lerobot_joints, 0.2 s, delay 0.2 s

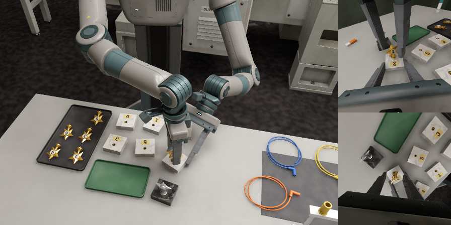R joints 81 -8 -78 47 -105 93 129, 711 114 917, 0 0 -100, -96 -27 0, 60. L joints 24 24 -23 113 -145 70 1, 684 132 869, 65 -44 -62, -56 -83 0, 65. Torso joints 711. Camera 1300 128 1696, -70 -4 -71, -5 100 0
{"right_j1.pos": 81.1, "right_j2.pos": -8.5, "right_j3.pos": -78.4, "right_j4.pos": 47.4, "right_j5.pos": -105.2, "right_j6.pos": 93.1, "right_j7.pos": 128.8, "right_grip.pos": 47, "left_j1.pos": 23.7, "left_j2.pos": 24.0, "left_j3.pos": -23.1, "left_j4.pos": 113.0, "left_j5.pos": -144.7, "left_j6.pos": 70.2, "left_j7.pos": 0.8, "left_grip.pos": 51, "t1.pos": 710.6}

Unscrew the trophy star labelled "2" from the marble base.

{"right_j1.pos": 81.8, "right_j2.pos": -8.5, "right_j3.pos": -80.1, "right_j4.pos": 47.1, "right_j5.pos": -103.6, "right_j6.pos": 92.2, "right_j7.pos": 99.1, "right_grip.pos": 17, "left_j1.pos": 23.6, "left_j2.pos": 24.0, "left_j3.pos": -23.1, "left_j4.pos": 113.1, "left_j5.pos": -144.7, "left_j6.pos": 70.1, "left_j7.pos": 0.8, "left_grip.pos": 43, "t1.pos": 710.7}
